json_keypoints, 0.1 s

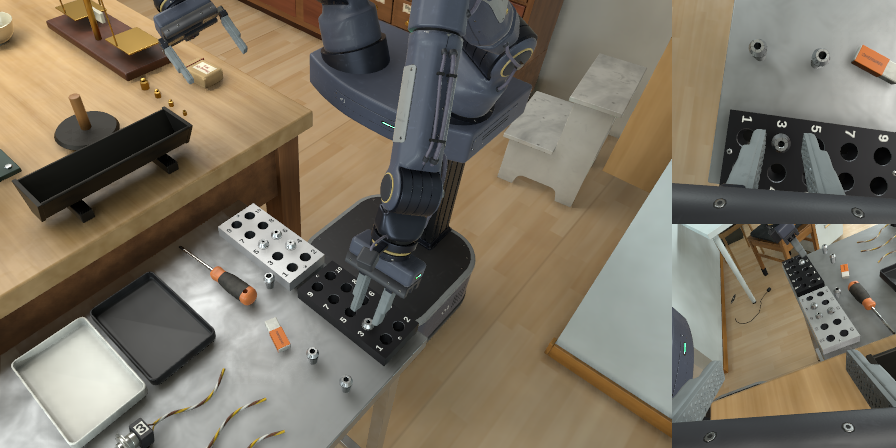R 435 -181 263, 4 83 -56, 96 -19 -22, 110. L 562 321 74, 34 1 -94, 6 -100 1, 32. Camera 968 593 787, -52 -45 -73, -67 74 3
{"right": {"points": [430.3, -280.7, 330.1, 372.6, -168.9, 277.4, 496.9, -193.7, 248.8]}, "left": {"points": [521.4, 319.3, 187.2, 563.3, 294.9, 74.3, 560.3, 347.0, 74.1]}}

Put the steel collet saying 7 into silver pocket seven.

{"right": {"points": [430.2, -280.7, 330.1, 372.5, -168.8, 277.3, 496.9, -193.6, 248.9]}, "left": {"points": [519.9, 319.9, 177.6, 561.8, 295.5, 64.7, 558.8, 347.7, 64.4]}}
